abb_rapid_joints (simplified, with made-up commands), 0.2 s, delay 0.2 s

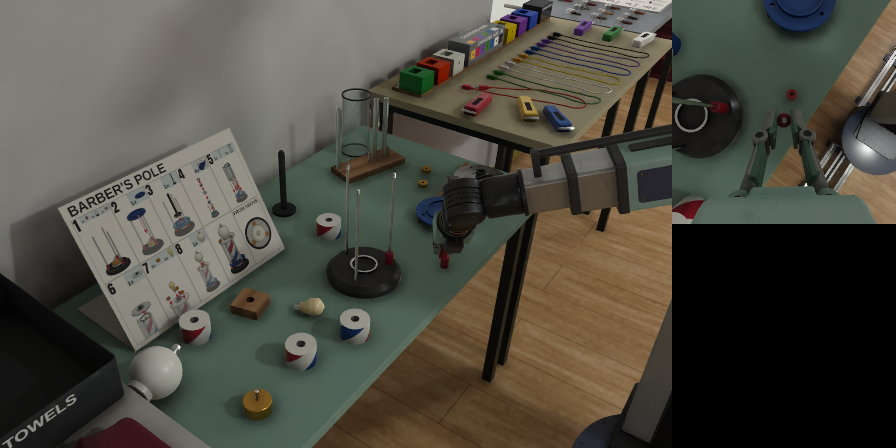R joints 61 73 53 53 -35 -72 94, 207 -548 90, -45 -32 -83, -58 81 0, 17. Torso joints 695. Base. Camera 1225 -81 893, -67 -49 -56, -59 80 0
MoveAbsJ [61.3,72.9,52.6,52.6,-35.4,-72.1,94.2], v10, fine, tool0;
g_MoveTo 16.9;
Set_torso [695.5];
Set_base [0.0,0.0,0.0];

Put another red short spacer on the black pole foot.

MoveAbsJ [57.6,81.0,39.1,39.1,-33.2,-69.6,75.5], v300, fine, tool0;
g_MoveTo 9.0;
Set_base [-0.2,0.0,0.0];
